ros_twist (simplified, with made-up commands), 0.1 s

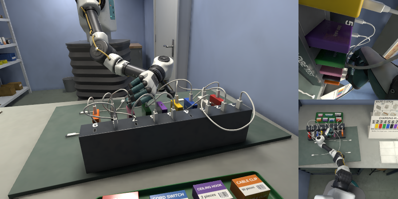R 315 -674 132, -77 -48 -41, 44 -88 19, 0, tips 13 39 103, 18 58 108, 7 45 63, -10 43 56, -22 42 51. Base. Camera 459 -1127 347, -14 91 -39, 99 15 -2

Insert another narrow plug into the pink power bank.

twist: {linear: {x: -0.001, y: 0.000, z: -0.004}, angular: {x: -0.07, y: -0.01, z: -0.01}}
gripper: {position: 0.000}
thumb: {thumb_x: 0.000, thumb_y: 0.000, thumb_z: 0.000}
index: {index_x: 0.000, index_y: 0.000, index_z: 0.000}
middle: {middle_x: 0.000, middle_y: 0.000, middle_z: 0.000}
ring: {ring_x: 0.000, ring_y: 0.000, ring_z: 0.000}
little: {little_x: 0.000, little_y: 0.000, little_z: 0.000}
cmd_vel: {linear: {x: 0.000, y: 0.000}, angular: {z: 0.00}}
